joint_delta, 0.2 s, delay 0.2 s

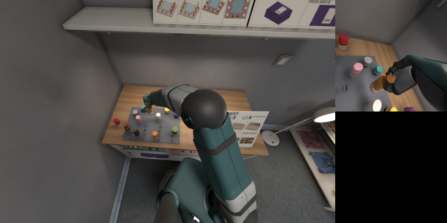R joints -67 40 98 5 0, 289 584 191, 0 0 -100, 39 92 1, 18, tips 16 29 124, 24 62 125, 7 62 125. Torso joints 713. Base. Head 35 58. Camera -4 213 850, 43 30 -85, 58 -82 0

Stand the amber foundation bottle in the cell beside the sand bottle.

R586474502524501485t501515495i498492497m500493497 B500500500
